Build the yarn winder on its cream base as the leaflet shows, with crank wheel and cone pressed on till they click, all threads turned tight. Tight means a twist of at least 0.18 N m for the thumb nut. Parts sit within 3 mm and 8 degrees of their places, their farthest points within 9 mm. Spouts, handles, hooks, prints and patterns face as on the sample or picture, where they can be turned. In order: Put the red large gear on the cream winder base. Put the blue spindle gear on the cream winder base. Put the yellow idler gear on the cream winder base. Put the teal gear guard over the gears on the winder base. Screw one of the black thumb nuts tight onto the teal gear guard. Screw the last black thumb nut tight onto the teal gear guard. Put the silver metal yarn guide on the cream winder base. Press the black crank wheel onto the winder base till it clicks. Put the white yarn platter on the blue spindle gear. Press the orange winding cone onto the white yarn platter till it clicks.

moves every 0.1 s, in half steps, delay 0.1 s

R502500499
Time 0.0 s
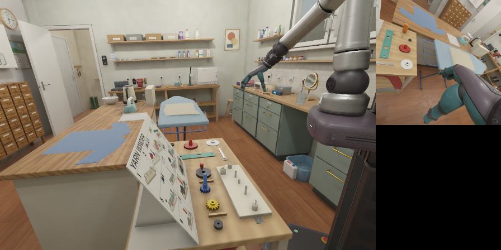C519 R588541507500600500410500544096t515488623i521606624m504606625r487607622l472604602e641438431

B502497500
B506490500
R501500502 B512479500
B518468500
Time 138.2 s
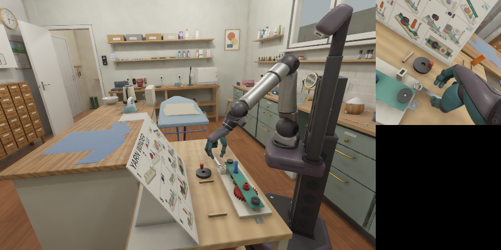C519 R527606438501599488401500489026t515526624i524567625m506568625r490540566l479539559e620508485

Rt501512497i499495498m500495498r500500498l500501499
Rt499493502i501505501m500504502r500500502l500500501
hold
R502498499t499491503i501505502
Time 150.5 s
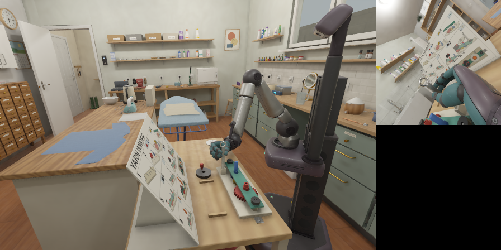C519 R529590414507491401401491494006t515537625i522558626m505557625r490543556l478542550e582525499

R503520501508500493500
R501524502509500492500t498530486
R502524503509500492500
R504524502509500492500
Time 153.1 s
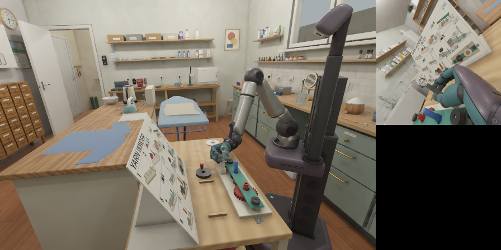C519 R529595414507499400400499493006t512536624i524557626m506557625r490543556l478542550e584523498

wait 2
R502510503t501524490i498488495m499490495
Rt500508498i499496499m500496499
R503510505t500499500i500501500m500501500
R502508508t499497500i499503500m500503500
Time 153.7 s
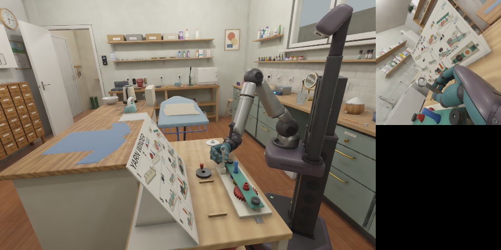C519 R529596414507499400400499493007t515536625i525558626m506558625r490543556l478542550e584524498

Rt498495499i500505499m500505499
R502500508t499484499i501516499m500517499r500498504l501498504
R503490512t500473499i500526500m500526500r500499504l500499503
R499478519503498501500t501470500i499530500m500530500r500498507l501498506
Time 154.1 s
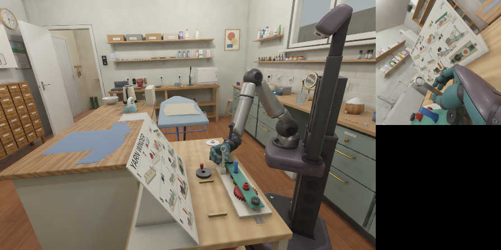C519 R529597415507500400400500493019t514529624i524564625m507564625r490542556l478542551e583524499

R492466530515494505500l500499502
R485462539528490512500m500510500r500500504l501498503
R477472532545486518500r500500502l501499503
R472484516559484521500r500500502
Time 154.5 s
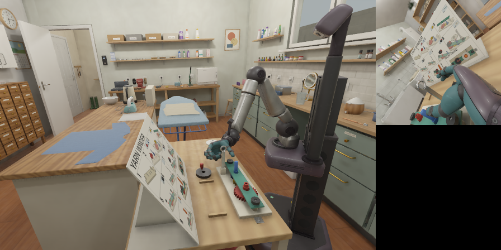C519 R528594418508503400400499491076t515501625i524592625m507593625r490540563l478540556e589520500

R469496502568480525500r500500502
R469500495571480526500r500500502l500500501
R468504493572480528500
R467504491573480530500
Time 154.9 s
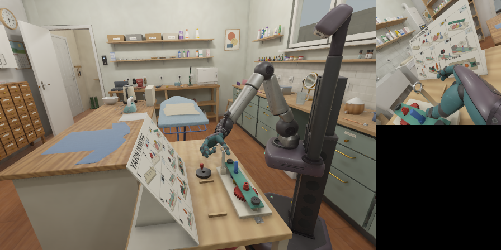C519 R524594420517538409403491479079t515499624i523594625m507594625r490541566l479539559e598515498

R469504490574480529500
R470504488574480529500
R470504488574480529500
R470506488573478530500
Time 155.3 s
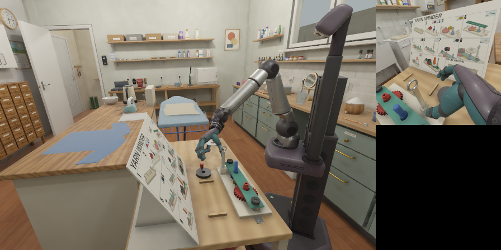C519 R519596420518572433407489464079t515499624i523594625m507594625r490541566l479539559e602513493

R471508487573478530500
R471508487573478530500
R476508486567482528500
R479508487561484525500
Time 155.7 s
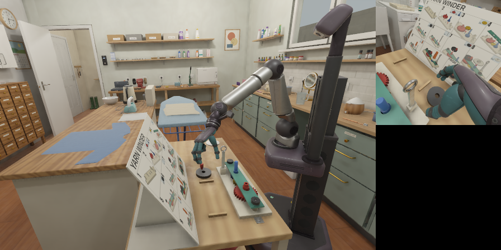C519 R514599419511594467414492449079t515499624i523594625m507594625r490541566l479539559e603513484

R483506491548486519500
R490504494536490514500
R495502499521494509500
hold
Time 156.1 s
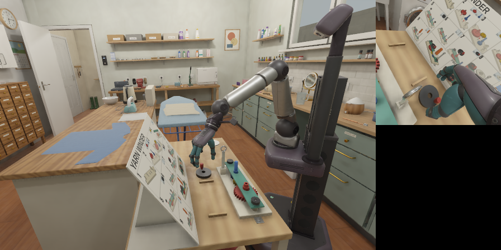C519 R510600418502600495419499441079t515499624i523594625m507594625r490541566l479539559e603515475

hold
hold
hold
hold
Rt500499500i500502500m500501500r500499501
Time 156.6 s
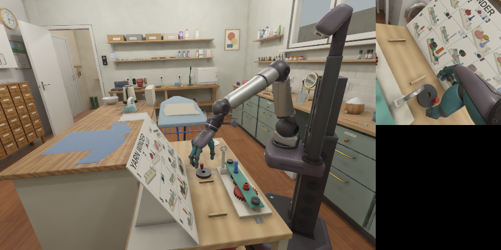C519 R510600418500600500420500440079t515499624i523594625m507594625r490541566l479539559e604515473

Rt500495500i499506500m499504500r500496511l501499504
Rt500491499i498508500m498508500r498511540l501501527
Rt500490499i498507500m498510500r495545554l497524547
Ri498506499m498509500r497569541l491558541
Rl491561519
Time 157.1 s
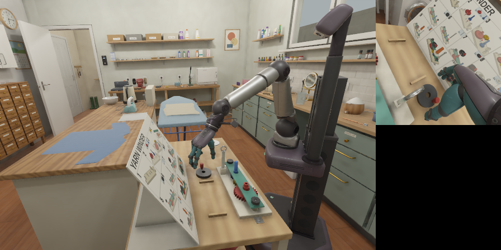C519 R510600418500600500420500440096t515491624i522602625m505601626r489549605l480539586e604515473

Ri500502499r501524500l496539499
Rr501509498l501514495
R503500501t500509501i500495501m500494500r500496499l501499500
R503508501i500491500m500488499r500496500l501498501
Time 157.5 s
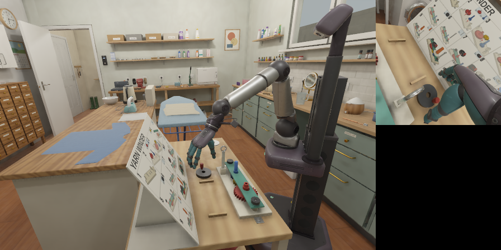C519 R510600418500600500420500440096t515488623i521603625m504606626r487603622l472598606e604515473

R503520501t500508501m500489500l500498501
R500534500t500505500i500498499m500495500r500494500l500499501
R501544502t500501500
R501550502t500510501i500499501m500497500
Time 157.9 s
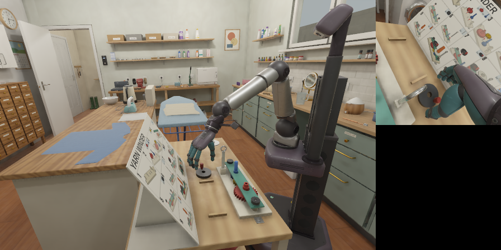C519 R510603418500600500420500440082t515498624i521594625m504595625r487598622l472597606e603515473

R503550501t500502500i501500500m500499500
R503544501t500510501i500496501m500498500
R503534501t500496499i500499499
R501520502t500496500
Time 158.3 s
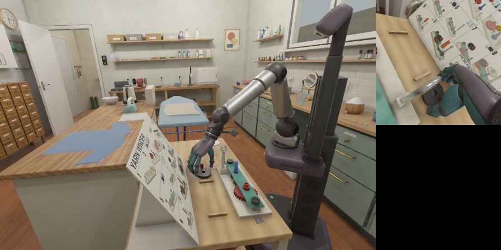C519 R510611418500600500420500440076t515503625i521594626m504594625r487595621l472595607e600517472

R503512501
Ri500501500
R503500501
Rm500501500
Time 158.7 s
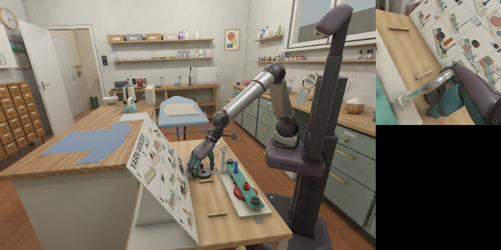C519 R510614418500600500420500440079t515500625i521594625m504593625r487595621l472595607e598517472

hold
Rt500504500i500494500m500494500r500493500l500497501
Rt500510500i500488500m500488500r500487500l500491502
Rt500510500i500488500m500488500r500487500l500491502
Rt500510500i500495500m500495500r500495500l500491501
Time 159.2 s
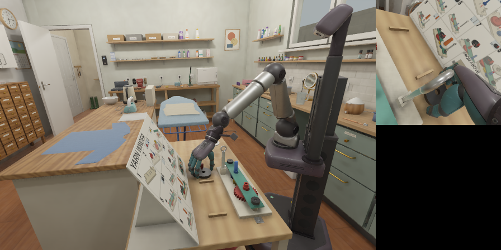C519 R510614418500600500420500440065t515505625i521586626m504586625r487586621l472589609e598517472

Rt500503500i500496500m500495500r500496500l500494500
Rt500506500m500498500r500496500l500495500
Rt501514499i500491499m500495499
Rt501523498i500489499m500494499
hold
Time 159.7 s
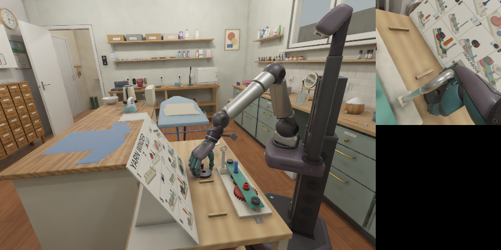C519 R510614418500600500420500440058t515509625i521582625m504583625r487578621l472581609e598517472

Rt501523497i499486499m500491499r500497500l500497500
hold
Rm500491498
Ri500485498
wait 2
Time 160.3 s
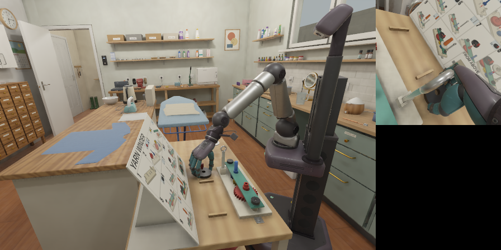C519 R510614418500600500420500440057t515510625i521582626m504582625r487576621l472578609e598517472

R502482499
R502464496
R501438481500502500500
R501422462501502497500e524496477
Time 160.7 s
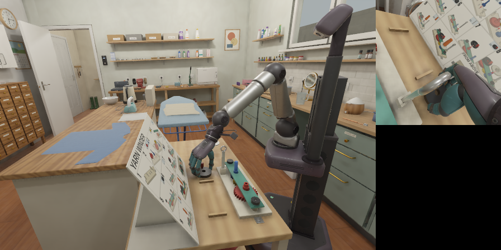C519 R510612418500600500420500440057t515509625i521582625m504582625r487576621l472578609e599517472

R501424426499504494500e514506457
R502436395497506490500
R508456370496510489500
R520468363495510487500
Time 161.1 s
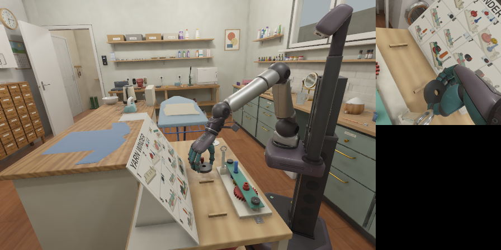C519 R510602411502600499419501441057t515509625i521582625m504582625r487576621l472578609e602517467

R550474374495512487500
R581476393494512485500
R611478424495512487500
R629480451495510487500
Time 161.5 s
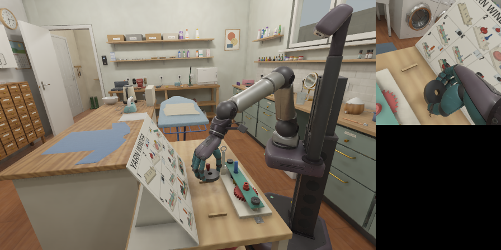C519 R515597389510599496416506447057t515509625i521582625m504582625r487576621l472578609e602521457

R631482470496510489500
R620488484496508489500
R590500492498506492500
R560510495
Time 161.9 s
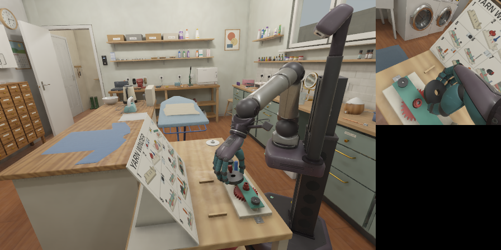C519 R532594382515599493414510451057t515509625i521582625m504582625r487576621l472578609e613516459

R532512500
R516508500499500498500
hold
hold
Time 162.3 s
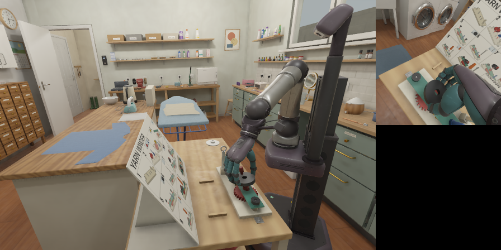C519 R542596381518598492413512452057t515509625i521582625m504582625r487576621l472578609e616515460

hold
hold
R499504503502500499500
R498508501501500497500
R498512501t500523497i500487499m501492499
